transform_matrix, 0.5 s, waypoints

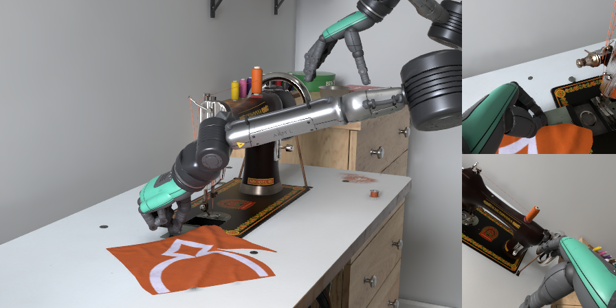R 545 55 243, 0 0 -100, 100 0 0, 96, tips 15 -12 123, 21 106 124, 4 106 125, -13 107 122, -28 104 102. L 707 439 16, 5 -42 -91, -99 -11 -1, 0, tips 18 -42 124, 17 -50 125, 6 -45 63, -10 -42 56, -22 -42 51. Camera 126 1478 399, 41 -89 -21, -91 -42 1
right matrix: 0.000 1.000 0.000 0.545 1.000 0.000 0.001 0.055 0.001 0.000 -1.000 0.243; gripper: 0.096; thumb: 0.015 -0.012 0.123; index: 0.021 0.106 0.124; middle: 0.004 0.106 0.125; ring: -0.013 0.107 0.122; little: -0.028 0.104 0.102
left matrix: 0.098 -0.994 0.055 0.707 -0.902 -0.112 -0.417 0.439 0.421 -0.009 -0.907 0.016; gripper: 0.000; thumb: 0.018 -0.042 0.124; index: 0.017 -0.050 0.125; middle: 0.006 -0.045 0.063; ring: -0.010 -0.042 0.056; little: -0.022 -0.042 0.051

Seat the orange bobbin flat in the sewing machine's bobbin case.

right matrix: 0.000 1.000 0.000 0.546 1.000 0.000 0.000 0.056 0.000 0.000 -1.000 0.243
left matrix: 0.099 -0.994 0.048 0.648 -0.903 -0.111 -0.415 0.409 0.418 -0.002 -0.908 0.053; gripper: 0.019; thumb: 0.015 -0.022 0.125; index: 0.015 -0.071 0.126; middle: 0.006 -0.043 0.073; ring: -0.010 -0.040 0.066; little: -0.021 -0.040 0.059
